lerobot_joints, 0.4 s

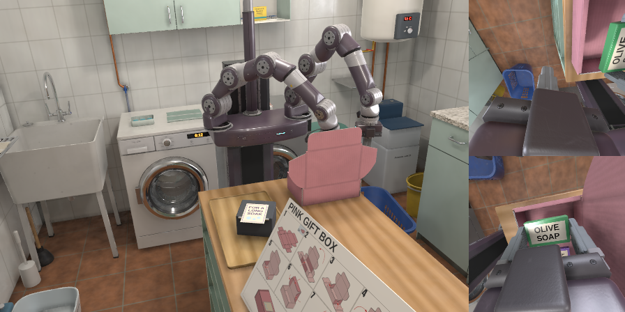R joints -45 39 20 72 21 38 -60, 406 220 128, 0 31 -95, 100 -1 0, 80. L joints 26 27 6 115 -1 32 -46, 385 348 136, -1 0 -100, -35 -94 0, 0. Torso joints 756. Base. Camera 1631 -451 746, -90 19 -39, 23 97 -6
{"right_j1.pos": -44.5, "right_j2.pos": 39.5, "right_j3.pos": 19.8, "right_j4.pos": 71.8, "right_j5.pos": 21.0, "right_j6.pos": 37.6, "right_j7.pos": -60.2, "right_grip.pos": 85, "left_j1.pos": 25.8, "left_j2.pos": 27.5, "left_j3.pos": 5.9, "left_j4.pos": 115.0, "left_j5.pos": -0.5, "left_j6.pos": 32.0, "left_j7.pos": -45.6, "left_grip.pos": 0, "t1.pos": 755.9, "forward.pos": 0.0, "left.pos": 0.0, "turn_left.pos": 0.0}

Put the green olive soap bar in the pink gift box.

{"right_j1.pos": -44.2, "right_j2.pos": 44.6, "right_j3.pos": 23.0, "right_j4.pos": 70.0, "right_j5.pos": 24.8, "right_j6.pos": 31.6, "right_j7.pos": -65.0, "right_grip.pos": 82, "left_j1.pos": 25.8, "left_j2.pos": 27.5, "left_j3.pos": 5.9, "left_j4.pos": 115.0, "left_j5.pos": -0.5, "left_j6.pos": 32.0, "left_j7.pos": -45.6, "left_grip.pos": 0, "t1.pos": 755.9, "forward.pos": 0.0, "left.pos": 0.0, "turn_left.pos": 0.0}
